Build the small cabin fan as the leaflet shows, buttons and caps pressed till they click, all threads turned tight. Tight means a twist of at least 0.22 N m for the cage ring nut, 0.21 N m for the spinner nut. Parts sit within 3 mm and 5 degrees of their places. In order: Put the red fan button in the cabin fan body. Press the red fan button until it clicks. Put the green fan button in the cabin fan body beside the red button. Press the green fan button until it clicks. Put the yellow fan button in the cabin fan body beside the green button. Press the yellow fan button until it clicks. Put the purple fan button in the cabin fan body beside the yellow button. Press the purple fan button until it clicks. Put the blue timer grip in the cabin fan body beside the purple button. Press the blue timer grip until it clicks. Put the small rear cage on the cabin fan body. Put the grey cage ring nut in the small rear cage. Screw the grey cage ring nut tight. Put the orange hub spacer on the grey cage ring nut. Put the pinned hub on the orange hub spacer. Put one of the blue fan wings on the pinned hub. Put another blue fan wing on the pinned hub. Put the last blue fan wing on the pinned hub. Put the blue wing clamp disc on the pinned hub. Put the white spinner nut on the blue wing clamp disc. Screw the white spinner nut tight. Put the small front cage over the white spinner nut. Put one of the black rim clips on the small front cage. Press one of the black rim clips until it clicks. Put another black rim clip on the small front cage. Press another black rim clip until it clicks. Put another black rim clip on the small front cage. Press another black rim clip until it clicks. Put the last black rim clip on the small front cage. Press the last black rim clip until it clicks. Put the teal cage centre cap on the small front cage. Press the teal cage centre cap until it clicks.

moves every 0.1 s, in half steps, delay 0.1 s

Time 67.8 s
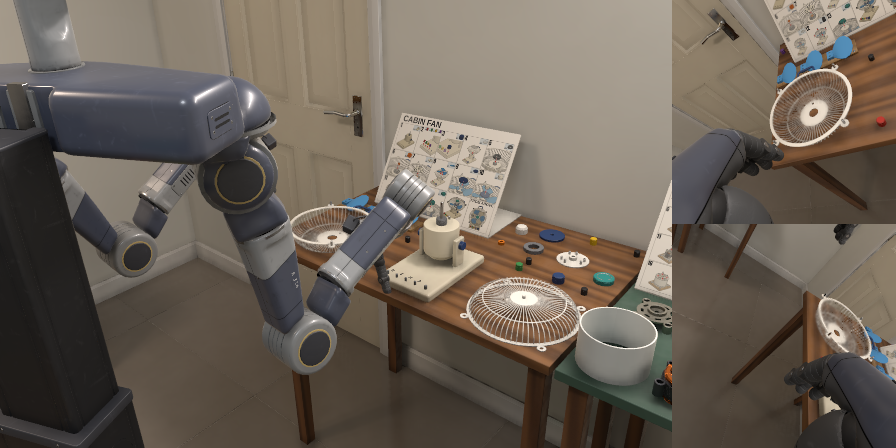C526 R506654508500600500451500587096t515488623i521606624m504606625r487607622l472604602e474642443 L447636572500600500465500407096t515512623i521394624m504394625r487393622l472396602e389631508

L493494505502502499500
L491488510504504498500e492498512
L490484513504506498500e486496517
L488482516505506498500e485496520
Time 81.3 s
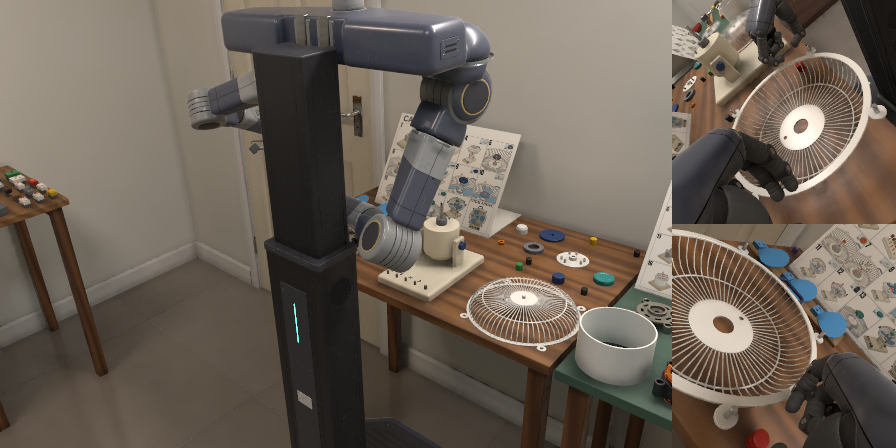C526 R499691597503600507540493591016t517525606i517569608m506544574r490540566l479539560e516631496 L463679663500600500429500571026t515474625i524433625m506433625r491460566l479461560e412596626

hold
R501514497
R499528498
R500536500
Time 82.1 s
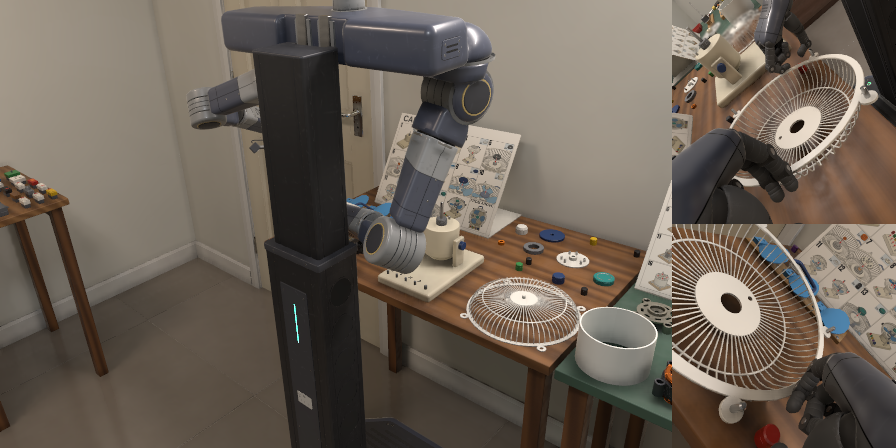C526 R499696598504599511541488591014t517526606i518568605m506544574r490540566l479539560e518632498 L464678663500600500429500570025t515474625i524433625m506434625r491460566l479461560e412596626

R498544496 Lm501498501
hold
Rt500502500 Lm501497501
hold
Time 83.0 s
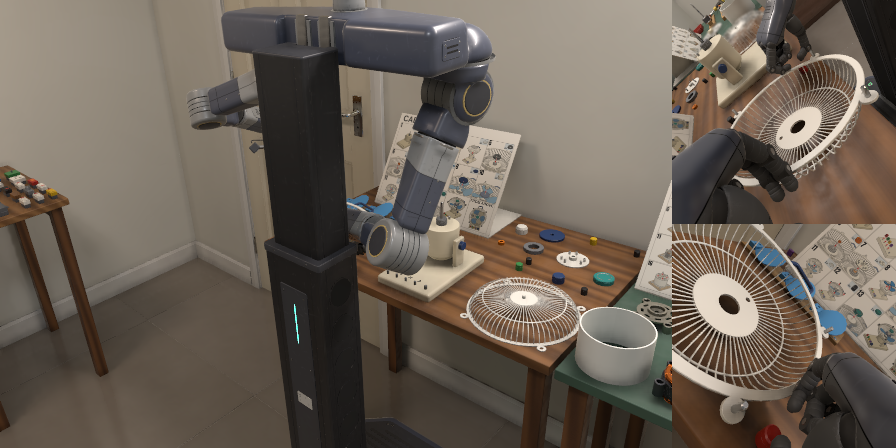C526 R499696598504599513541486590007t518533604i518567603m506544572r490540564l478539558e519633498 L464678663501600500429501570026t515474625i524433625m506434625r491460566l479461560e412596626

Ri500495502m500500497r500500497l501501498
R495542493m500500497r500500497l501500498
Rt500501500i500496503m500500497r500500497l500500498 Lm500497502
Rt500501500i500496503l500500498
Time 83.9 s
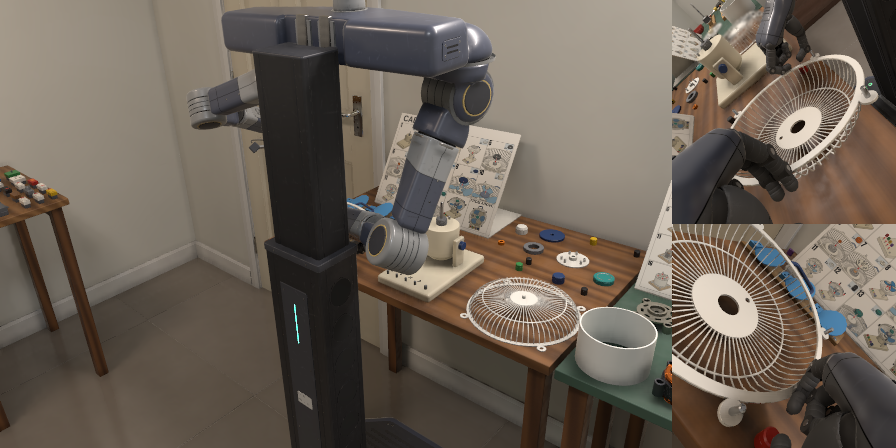C526 R499696598504599513541487590013t518527607i518567603m506543573r490540564l478539557e519633498 L464677663501600500429501570026t515474625i524433625m506433626r491460566l479461560e412596626

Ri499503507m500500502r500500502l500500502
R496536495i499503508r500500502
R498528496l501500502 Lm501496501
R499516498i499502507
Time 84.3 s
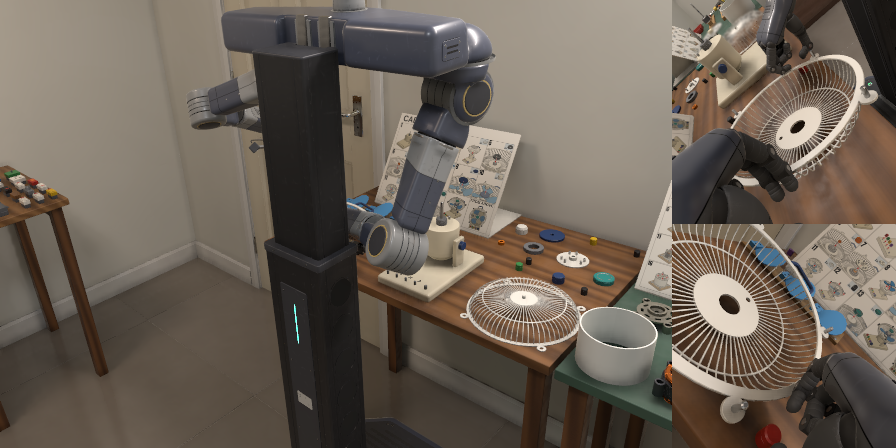C526 R499696598504599512541487590016t517525607i517569607m506543574r490540566l478539559e518633498 L464678663501600500429500570026t515474625i524433625m506433626r491460566l479461560e412596626

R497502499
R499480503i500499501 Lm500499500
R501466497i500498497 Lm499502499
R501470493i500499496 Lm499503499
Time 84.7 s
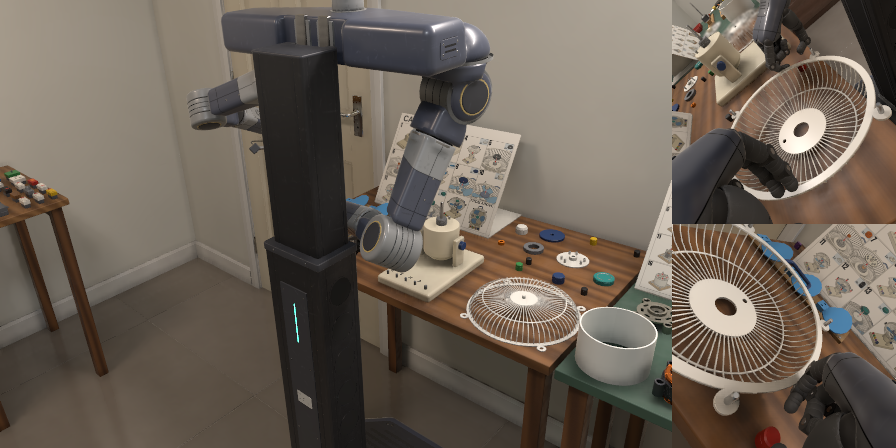C526 R498693598503600506540493591016t517525607i517569611m506543574r490541566l479539560e516632497 L463679664500600500429500571027t515474625i524433625m507431626r491460566l479461560e412596626

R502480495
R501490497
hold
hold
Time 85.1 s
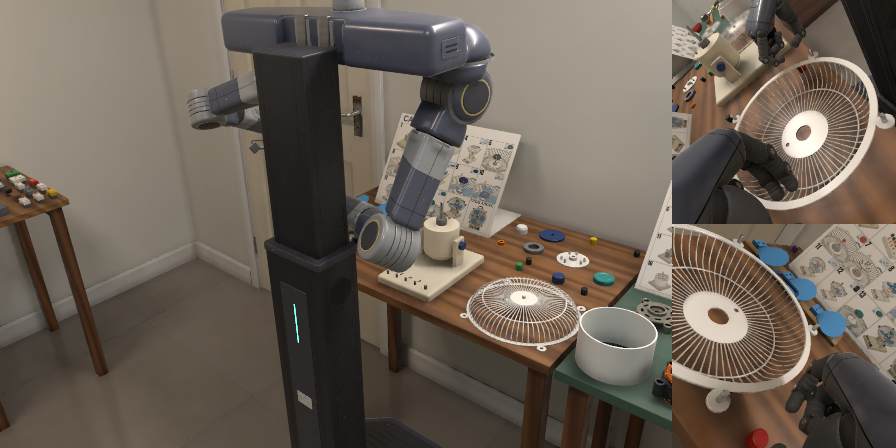C526 R498690597503600506540493591016t517525607i517569608m506543574r490541566l479539560e515631497 L464678663500600500429500570026t515474625i524433625m506433625r491460566l479461560e412596626

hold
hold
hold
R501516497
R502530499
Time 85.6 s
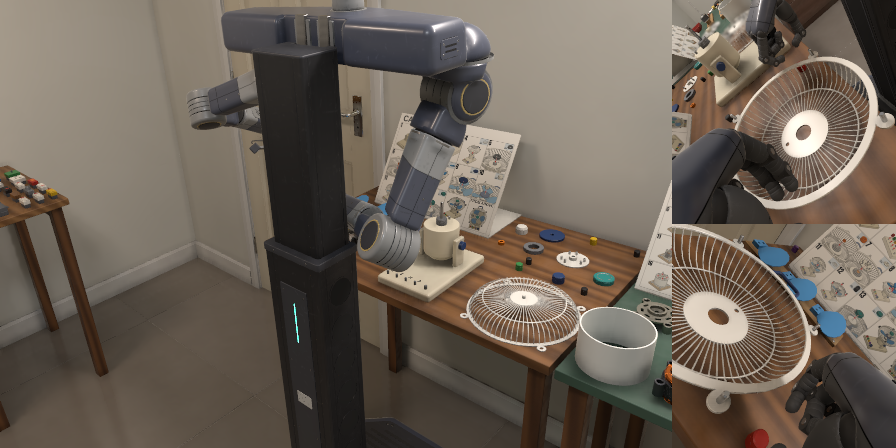C526 R498691597503600506540493591016t517525607i517569608m506543574r490541566l479539560e515631497 L464678663500600500429500571026t515474625i524433625m506433625r491460566l479461560e412596626

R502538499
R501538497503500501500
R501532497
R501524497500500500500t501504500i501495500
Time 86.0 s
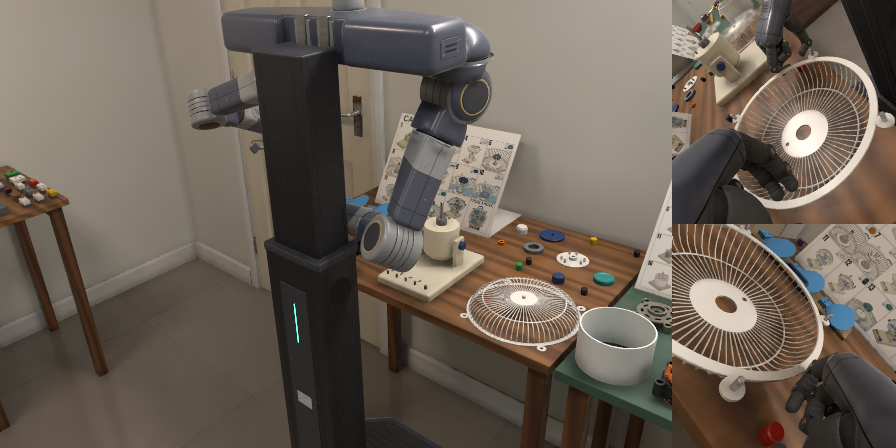C526 R499699597503600507540493591016t517525607i517569608m506543574r490541566l479539560e518633498 L464678663500600500429500571026t515474625i524433625m506433625r491460566l479461560e412596626

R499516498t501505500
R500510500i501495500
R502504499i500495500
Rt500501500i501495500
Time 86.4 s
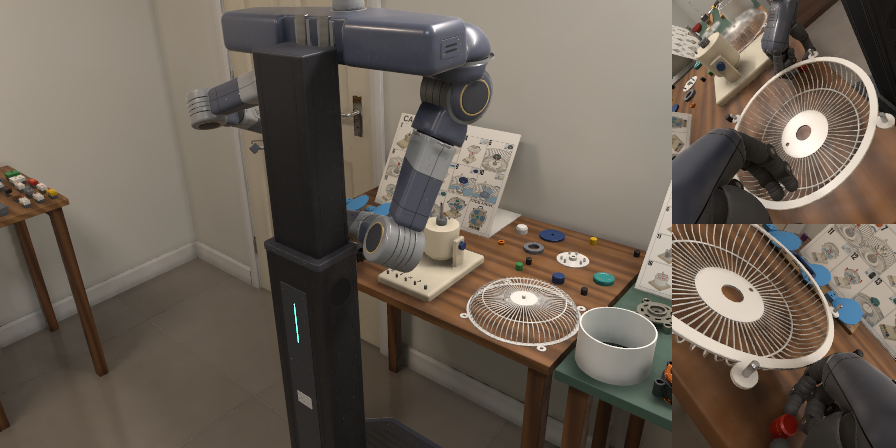C526 R498702598503600506540493591009t518530607i518564608m506543574r490541566l479539560e518633499 L464678663500600500429500571026t515474625i524433625m506433625r491460566l479461560e412596626

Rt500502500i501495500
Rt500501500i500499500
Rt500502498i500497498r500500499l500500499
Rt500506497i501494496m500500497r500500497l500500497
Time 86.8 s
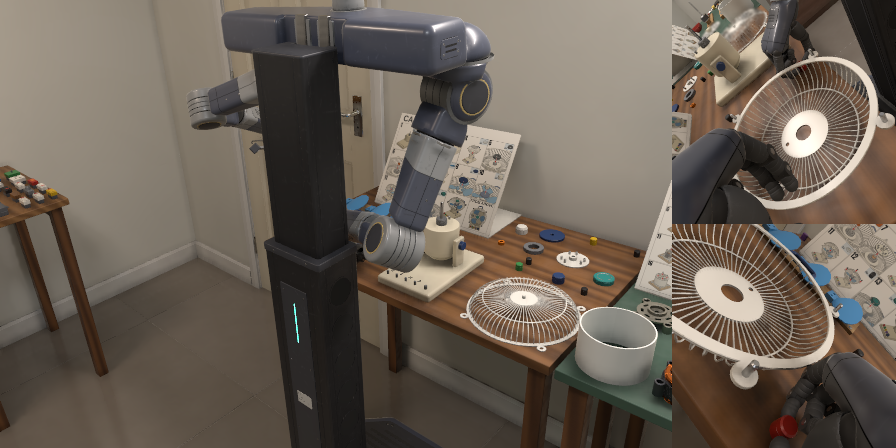C526 R499702597503600507540493591007t518530607i518561609m506543574r490541566l479539560e518633499 L464678663500600500429500571026t515474625i524433625m506433625r491460566l479461560e412596626

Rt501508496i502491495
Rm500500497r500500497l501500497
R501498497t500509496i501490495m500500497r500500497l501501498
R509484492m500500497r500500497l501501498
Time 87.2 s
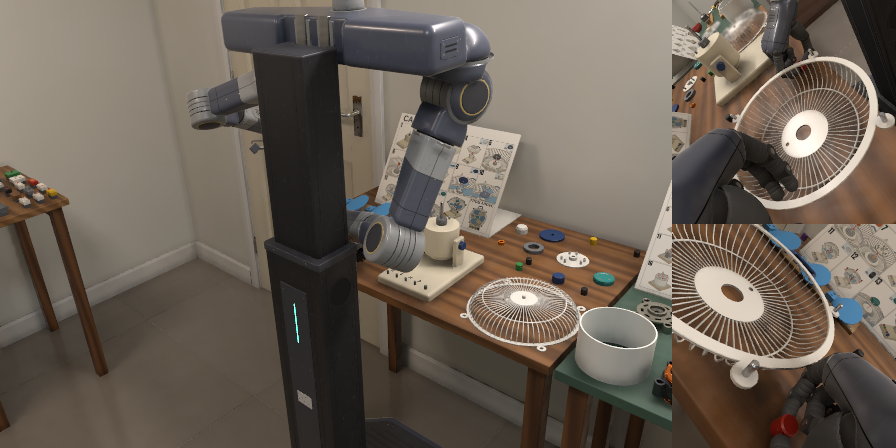C526 R499702597503600507540493591005t518532606i519560608m506544570r490540562l479540556e518633499 L464679663500600500429500571026t515474625i524433625m506433625r491460566l479461560e412596626

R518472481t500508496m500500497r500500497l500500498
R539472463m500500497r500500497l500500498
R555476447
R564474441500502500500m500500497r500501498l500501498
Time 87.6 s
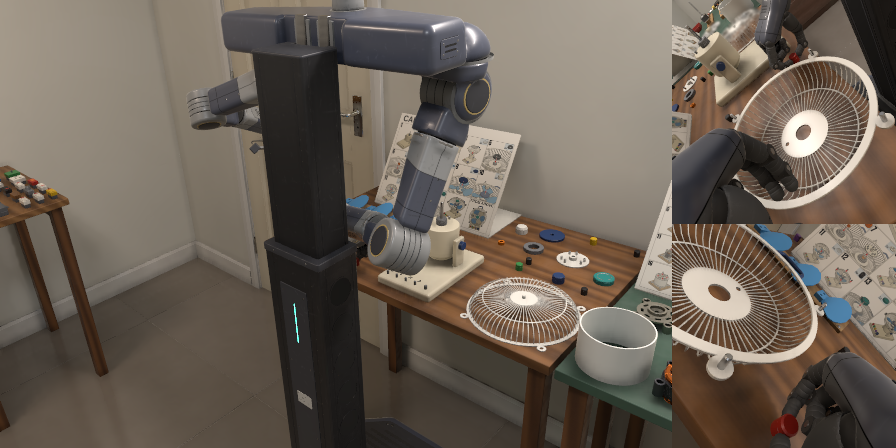C526 R505697592503600507540493591004t518532606i518560608m506544567r491540559l479540553e523632490 L463679664500600500429500571026t515474625i524433625m506433625r491460566l479461560e412596626

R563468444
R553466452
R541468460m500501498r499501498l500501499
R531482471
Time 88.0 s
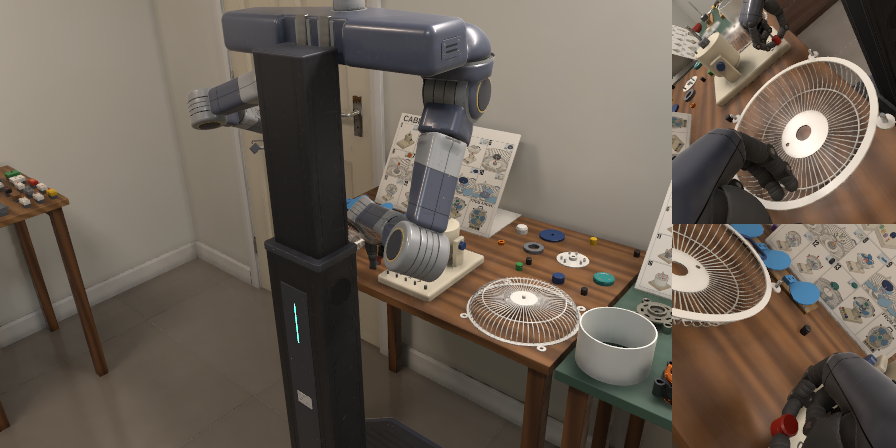C526 R517690581502600507541493591004t518532606i518560608m506544564r491541557l479541552e526625477 L464678663500600500429500571026t515474625i524433625m506433625r491460566l479461560e412596626

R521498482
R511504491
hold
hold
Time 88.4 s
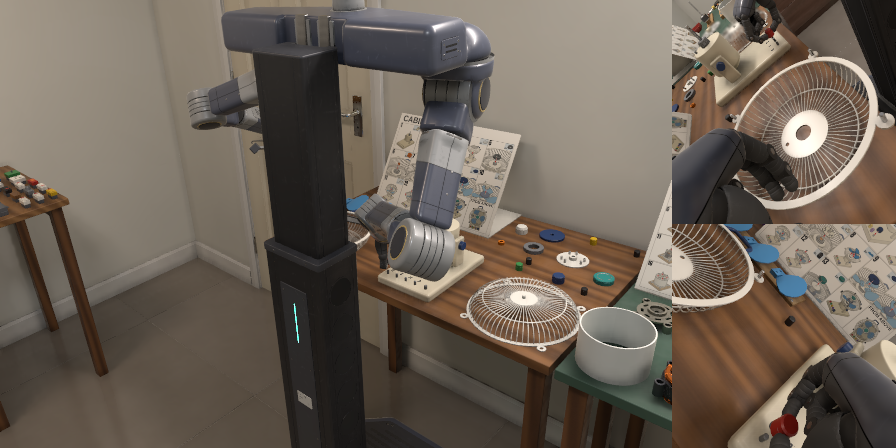C526 R521689578503600507541493591005t518532606i518560608m506545563r490542556l478542551e527624475 L464679663500600500429500571026t515474625i524433625m506433625r491460566l479461560e412596626

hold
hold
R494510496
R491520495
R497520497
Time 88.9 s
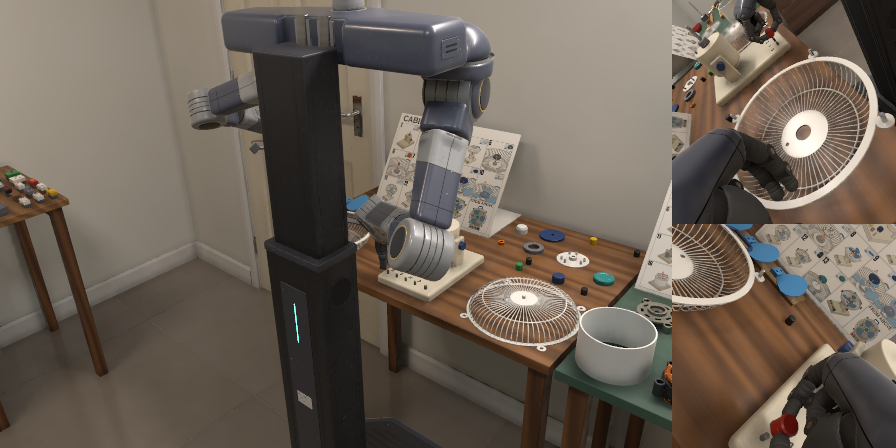C526 R520690578503600506541493591005t518532606i518560608m506545563r490542556l478542551e527624476 L464679663500600500429500571026t515474625i524433625m506433625r491460566l479461560e412596626

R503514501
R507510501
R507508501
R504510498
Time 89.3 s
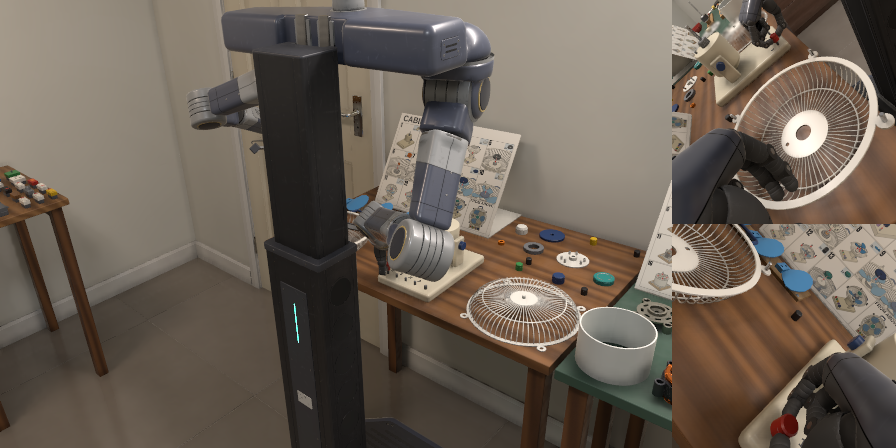C526 R521693578503600506541493591005t518532606i518560608m506545563r490542556l478542551e527625476 L464679663500600500429500571026t515474625i524433625m506433625r491460566l479461560e412596626

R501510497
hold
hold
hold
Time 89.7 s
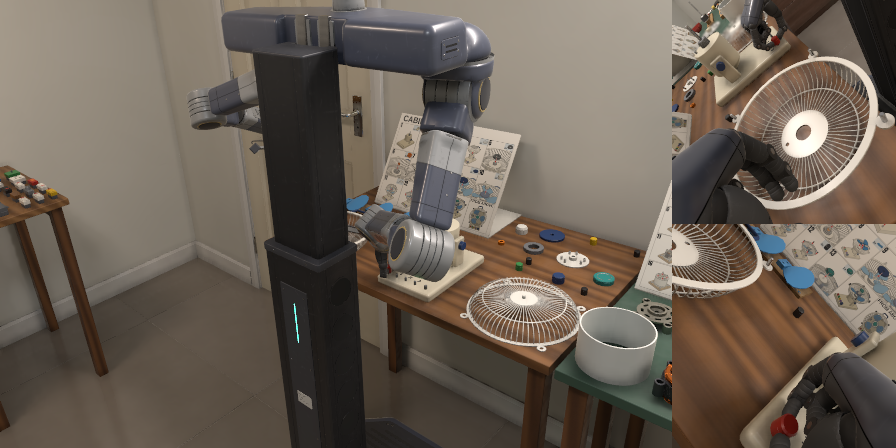C526 R521695578503600506541493591005t518532606i518560608m506545563r490542556l478542551e527625477 L464679663500600500429500571026t515474625i524433625m506433625r491460566l479461560e412596626

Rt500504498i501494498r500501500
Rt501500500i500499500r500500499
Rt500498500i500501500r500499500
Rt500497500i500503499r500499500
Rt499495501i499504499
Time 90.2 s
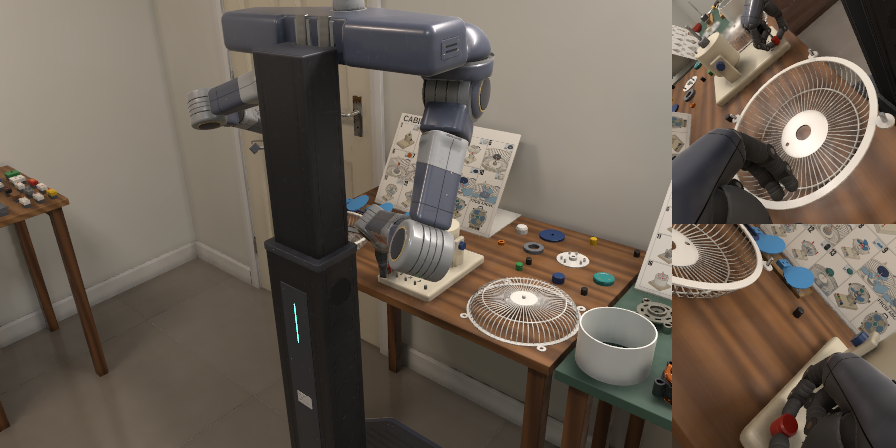C526 R521695578503600506541493591007t519531606i518561608m506545563r490541556l478542551e527625477 L464679663500600500429500571026t515474625i524433625m506433625r491460566l479461560e412596626

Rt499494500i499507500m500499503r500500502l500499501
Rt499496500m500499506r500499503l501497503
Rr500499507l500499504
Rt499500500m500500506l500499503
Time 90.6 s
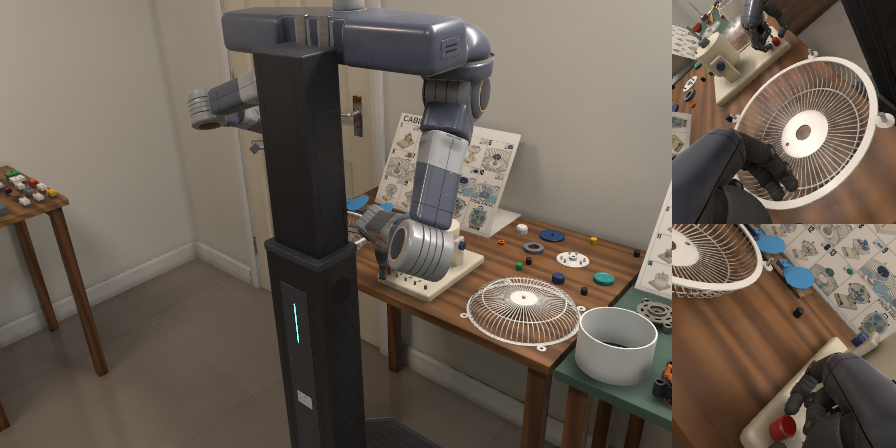C526 R521695578503600506541493591016t518525607i517568608m506543567r490540559l479540553e527625477 L464679663500600500429500571026t515474625i524433625m506433625r491460566l479461560e412596626

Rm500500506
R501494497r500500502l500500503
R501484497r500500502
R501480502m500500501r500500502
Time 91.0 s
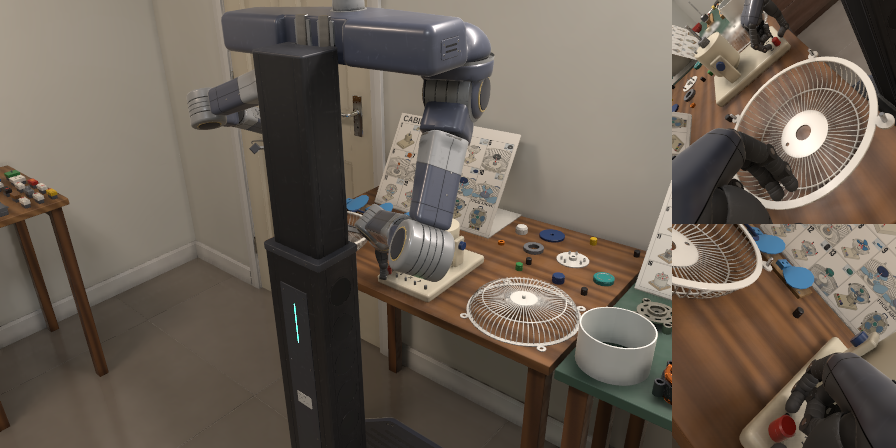C526 R521694578503600506541493591016t517525607i517569608m506543573r490540564l478540557e527624476 L464679663500600500429500571026t515474625i524433625m506433625r491460566l479461560e412596626

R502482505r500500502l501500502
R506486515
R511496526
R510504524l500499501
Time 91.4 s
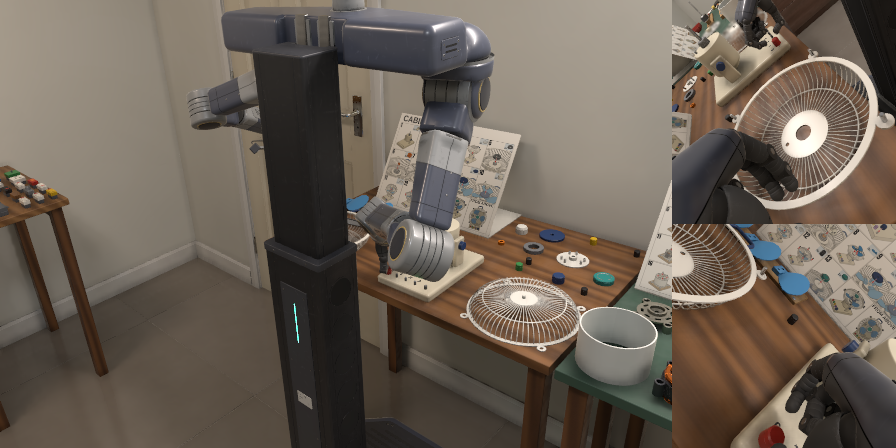C526 R522690581503600506541493591016t517525607i517569608m506543574r490540566l479540559e527626478 L464679663500600500429500571026t515474625i524433625m506433625r491460566l479461560e412596626

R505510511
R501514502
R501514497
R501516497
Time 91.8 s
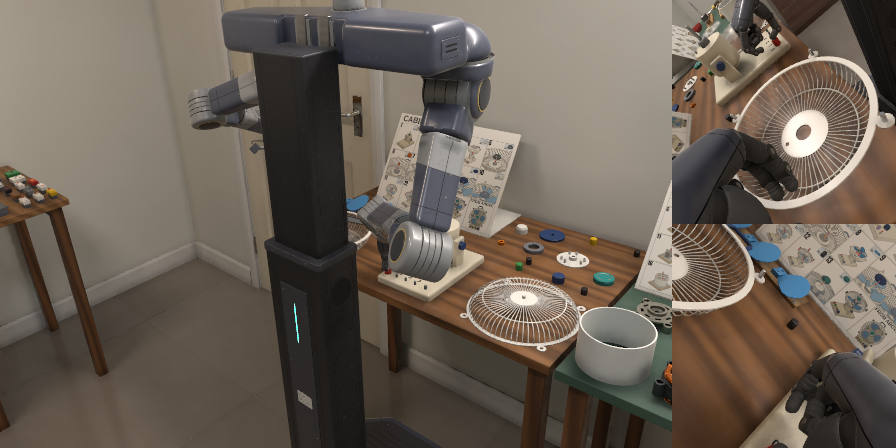C526 R522692583503600506541493591015t516526605i517569608m506543574r490540566l478539560e527627480 L464678663500600500429500571026t515474625i524433625m506433625r491460566l479461560e412596626

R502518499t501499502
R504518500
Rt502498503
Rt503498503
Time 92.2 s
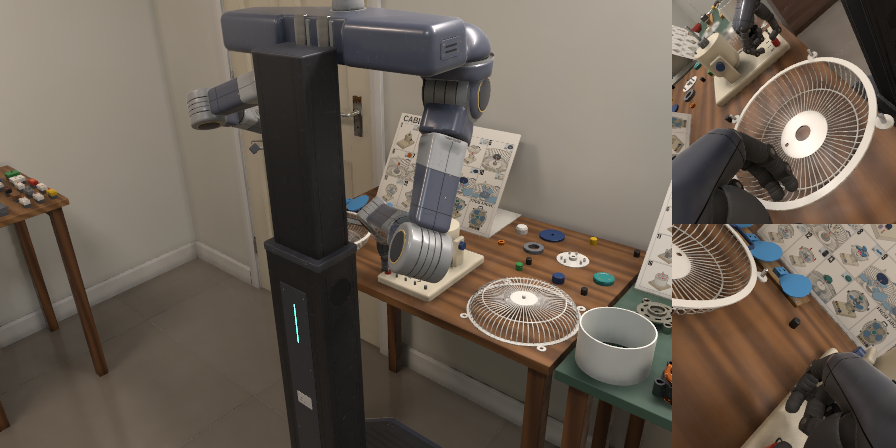C526 R522692583502600506541493591014t515527604i517569608m506543574r490540566l478539560e527628480 L463678663500600500429500571026t515474625i524433625m506433625r491460566l479461560e412596626

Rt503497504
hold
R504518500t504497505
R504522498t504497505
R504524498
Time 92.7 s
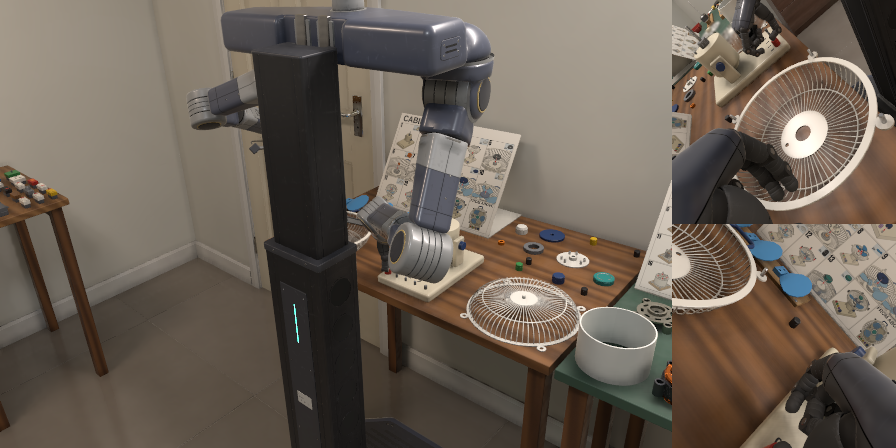C526 R522692583502600506541493591014t516526604i517569608m506543574r490540566l478539560e527628480 L463678663500600500429500571026t515474625i524433625m506433625r491460566l479461560e412596626

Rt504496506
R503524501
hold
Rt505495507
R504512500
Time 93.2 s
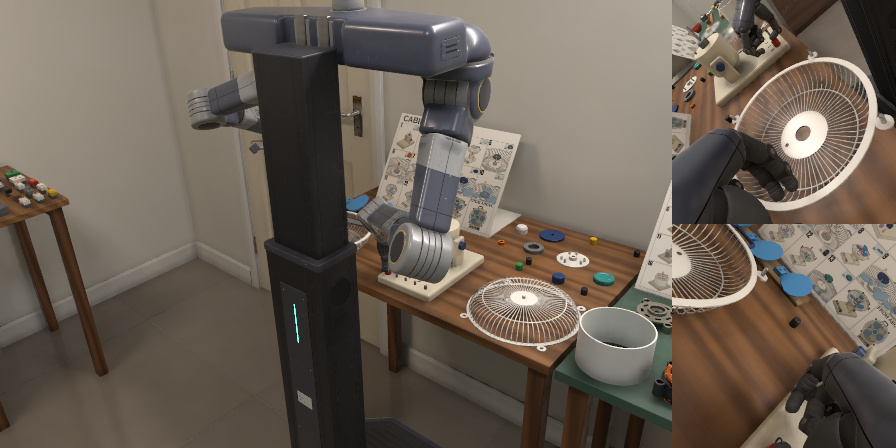C526 R522693583502600506541494591015t516526604i517569608m506543574r490540566l478539560e527628481 L463678663500600500429500571026t515474625i524433625m506433625r491460566l479461560e412596626

R504494498t506495507
R510474489502498499500
R525452473502492499500
R548444455502488499500t498502498
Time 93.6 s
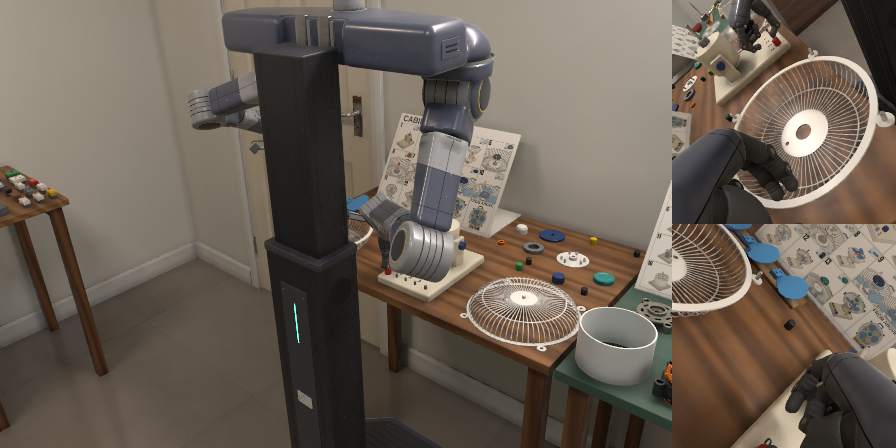C526 R525687581502600506538494592019t522521611i517569608m506543574r490540566l478539560e529625477 L464679664500600500429500571026t515474625i524433625m506433625r491460566l479461560e412596626

R569452439502484499500t496503496
R586460438502482499500t496503496
R595464443500482500500
R602472453500482500500t499501499
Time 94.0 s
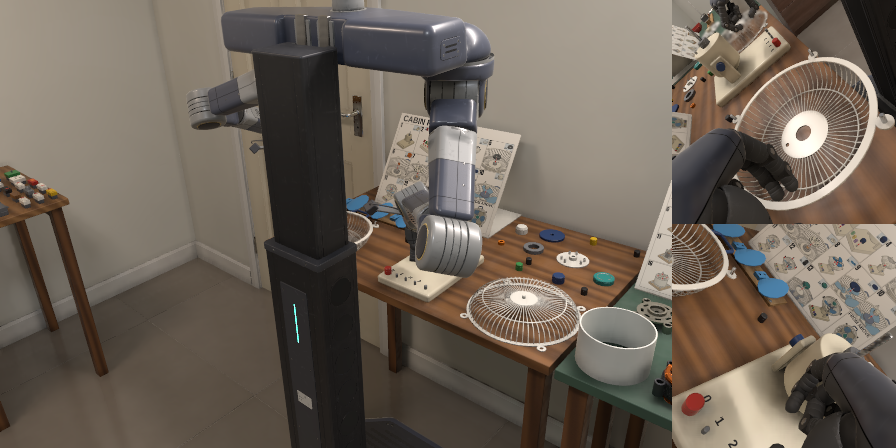C526 R543677568501600507526493596016t517525607i517569608m506543574r490540566l478539560e542615462 L464678663500600500429500571026t515474625i524433625m506433625r491460566l479461560e412596626

R608478463500482500500
R611486475499482498500e646452484
R613494488499484498500e657446503
R615504504500486500500e651444525
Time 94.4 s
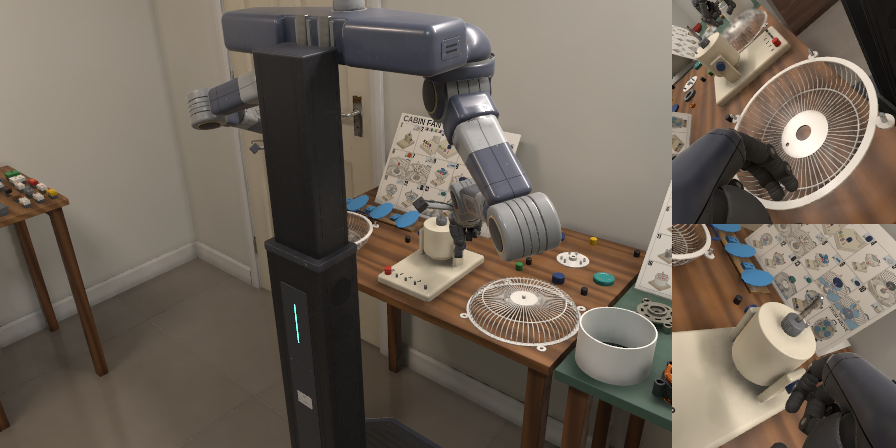C526 R566674563500600507512493599016t517525606i517569608m506543574r490540566l478539560e573603459 L464679663500600500429500571026t515474625i524433625m506433625r491460566l479461560e412596626

R614510522500484500500e628454542
R608518536501484497500e605470554
R596526545502486499500e592482564
R585530550500488500500e574496570
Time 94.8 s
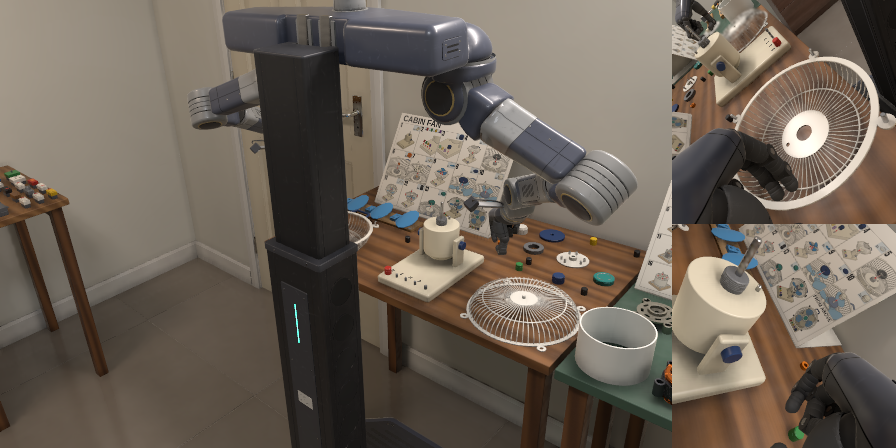C526 R590678571500600507500493600016t517525606i517569608m506543574r490540566l478539560e599595471 L464679663500600500429500571026t515474625i524433625m506433625r491460566l479461560e412596626

R571534552500490500500e558504568
R554538544502490499500e543510562
R539538535502492499500e518528545
R527534525502494499500e491548524
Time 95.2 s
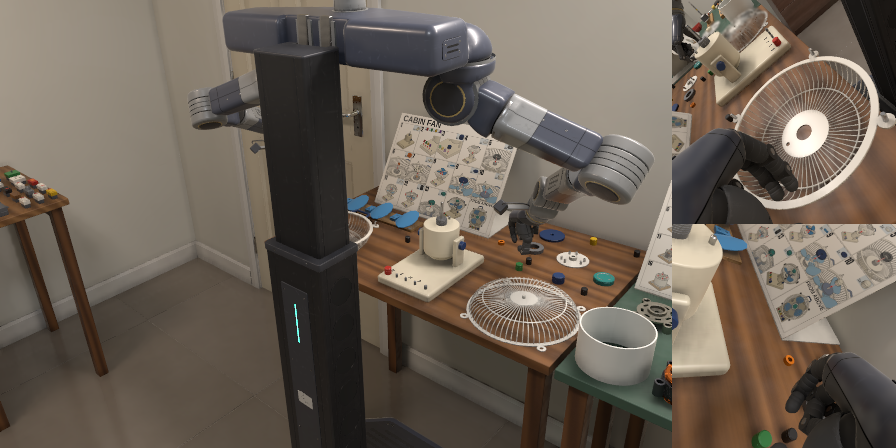C526 R603686582499600507492493599016t517525606i517569608m506543574r490540566l478539560e609597485 L464679664500600500429500571026t515474625i524433625m506433625r491460566l479461560e412596626

R513532514500496500500e476552510
R506522504499496498500e479538503
R500510500e489516500
R499502498502500499500e497504499
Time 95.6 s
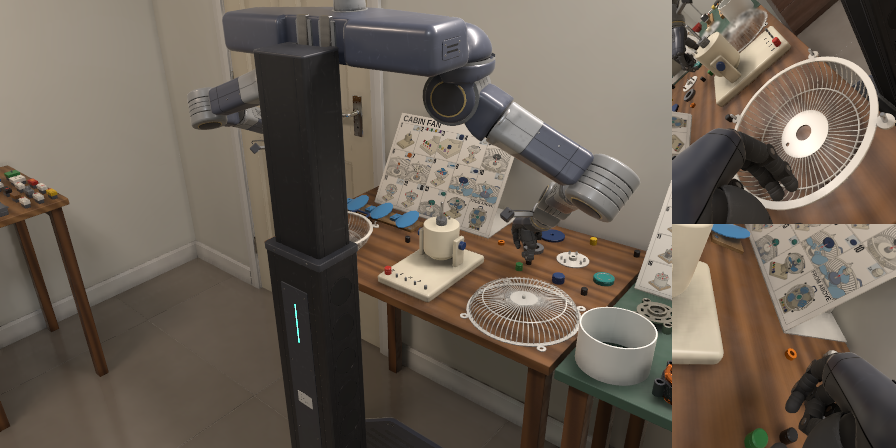C526 R605690584499600507489493599016t517525606i517569608m506543574r490540566l478539560e605605486 L464678663500600500429500570026t515474625i524433625m506433625r491460566l479461560e412596626

hold
hold
hold
hold
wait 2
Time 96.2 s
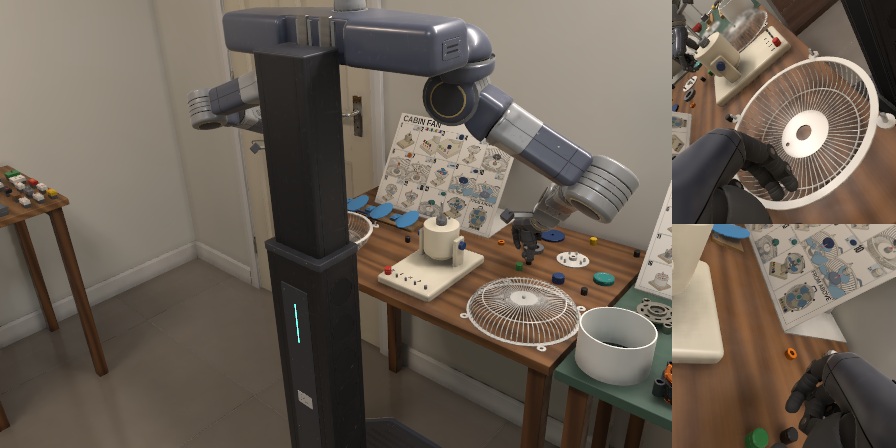C526 R605690584499600507490493599016t517525606i517569608m506543574r490540566l478539560e605605486 L464679663500600500429500571026t515474625i524433625m506433625r491460566l479461560e412596626

R497498499
hold
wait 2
R499514498e485520500
R499530498e470540502
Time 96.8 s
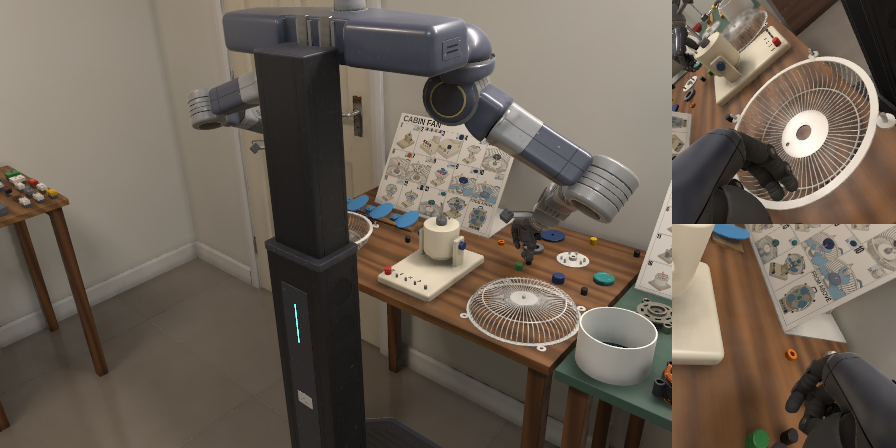C526 R605691584499600507489493599016t517525606i517569608m506543574r490540566l478539560e604607486 L464678663500600500429500571026t515474625i524433625m506433625r491460566l479461560e412596626

R499538498498500501500e464546503
R498538496e465544505
R499530498e469536505
R499524498t501504500i501495500e476528504
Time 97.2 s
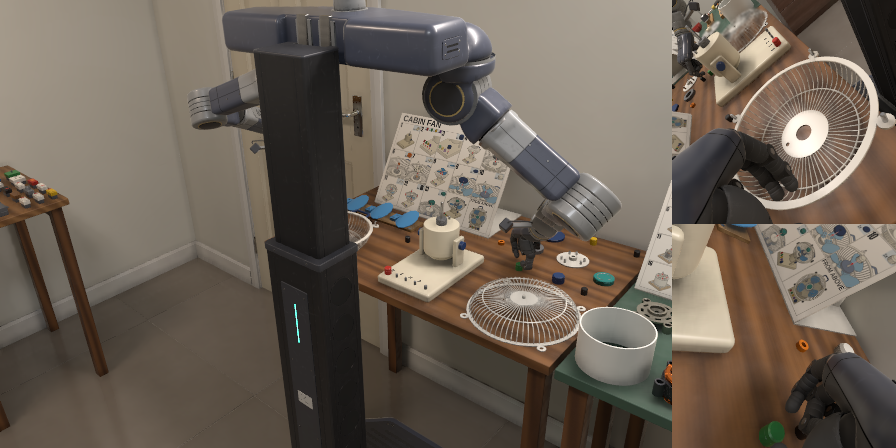C526 R605699584499600506490493599016t517525606i517569608m506543574r490540566l478539560e596616487 L464679663500600500429500571026t515474625i524433625m506433625r491460566l479461560e412596626

R499516498i501494500e482520504
R499508498t500504500e486514502
Ri501494500e491508500
R499500498t500502500i501494500
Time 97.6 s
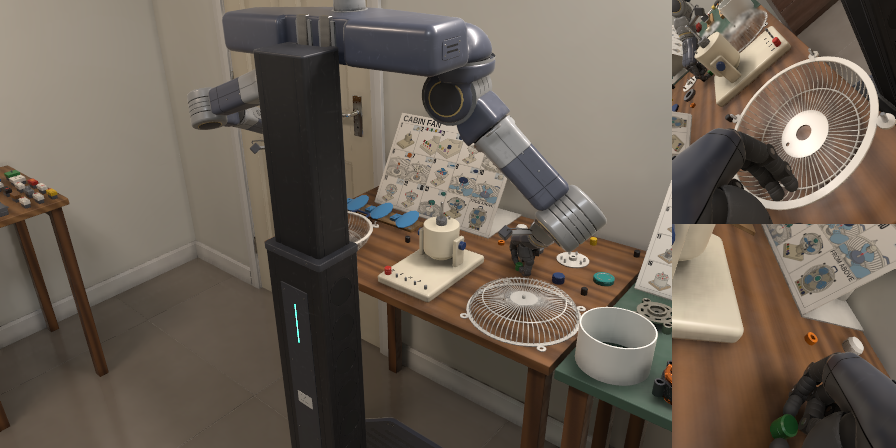C526 R605702584499600506490493599008t518530606i518562608m506543574r490540566l478539560e593620487 L464679663500600500429500571026t515474625i524433625m506433625r491460566l479461560e412596626

Rt500502500i500494500
Rt500500499i500498498
Rt500504498i500496497m500500498r500501498l501500498
Rt501508496i502493495m500500497r500500497
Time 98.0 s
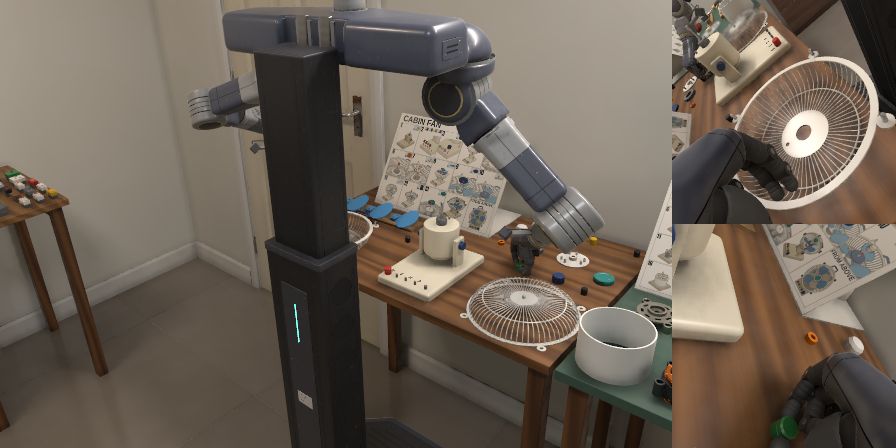C526 R605702584499600506490493599007t517530606i518559608m506543574r490540566l478539560e593620487 L464679663500600500429500571026t515474625i524433625m506433625r491460566l479461560e412596626

Rt501508496m500500497r500500497l501500497
Rt501509496i502490495m500500497r500500497
R499496498m500500497r500500497l501500497
R501480493m500500497r500500497e488500488
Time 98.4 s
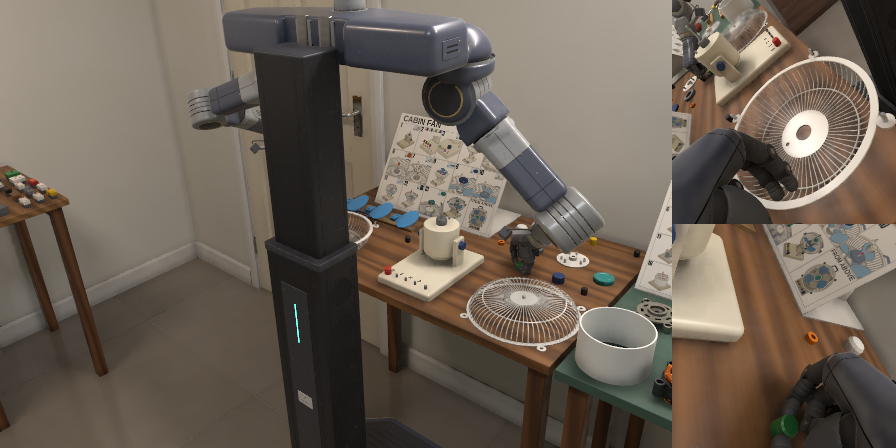C526 R605702584499600506490493599004t518532606i519560608m506543570r490540562l479539557e593620487 L464679663500600500429500571026t515474625i524433625m506433625r491460566l479461560e412596626

R499462483500502500500m500500497r500500497l500500498e475500474
R485454461500504500500m500500497r500500497l500500498
R468456438500504500500
R445464426500506500500m500500497r500501498l500501498
